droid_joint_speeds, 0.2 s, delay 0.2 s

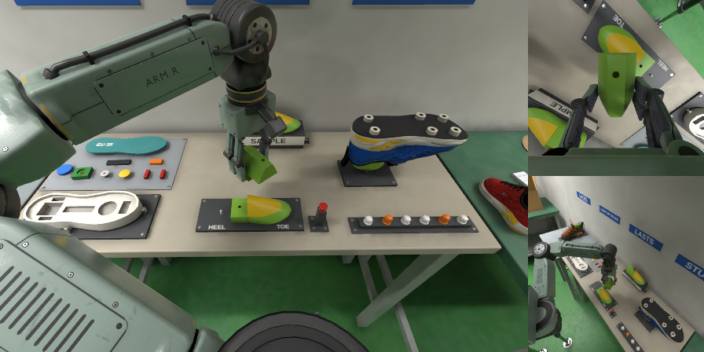R joints -89 111 69 118 -118 -96 -91, 580 155 115, 1 0 -100, -83 55 -1, 56. Torso joints 560. Base. Head 17 47. Camera 233 23 469, 65 20 -73, 29 -96 0

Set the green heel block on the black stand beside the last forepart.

[-0.23, -0.18, -0.11, 0.17, 0.09, -0.10, -0.64, 0.62, 0.010, 0.000, 0.000, 0.00, 0.00, 0.00]
